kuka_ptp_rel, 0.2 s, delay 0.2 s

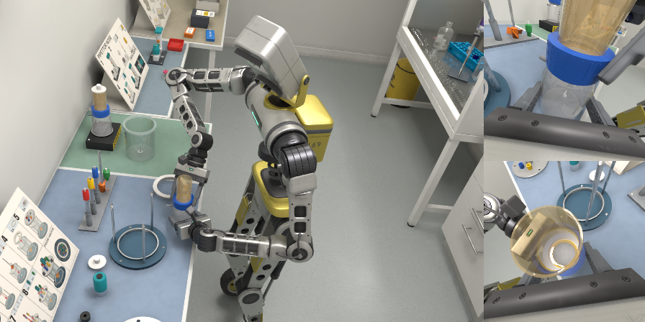R joints 74 33 -110 129 -153 54 60, 329 13 913, 35 51 -79, 83 -56 0, 70. L joints -12 15 -16 103 -103 59 -79, 329 19 836, 22 -90 -37, -97 -24 0, 79. Torso joints 477. Base. Camera 554 1146 2048, -27 -73 -63, -96 25 12

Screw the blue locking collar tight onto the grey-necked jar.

R: PTP_REL {A1 -3.54, A2 -4.02, A3 1.56, A4 -0.67, A5 -2.99, A6 10.11, A7 8.11}
R: GRIP(62.5)
L: PTP_REL {A1 0.03, A2 -0.04, A3 -0.01, A4 -0.25, A5 0.09, A6 -0.04, A7 -0.23}
L: GRIP(70.8)
SET_torso({t1 1.0})
